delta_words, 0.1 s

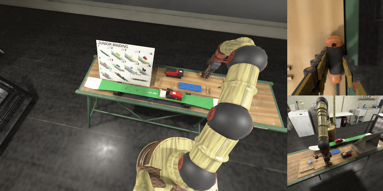R 512 837 627, 0 100 0, 21 0 98, 31. Base. Camera 871, 0 89 46, 100 0 0

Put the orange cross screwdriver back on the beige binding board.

R left 2 tipaway 0 close 3 B500500500
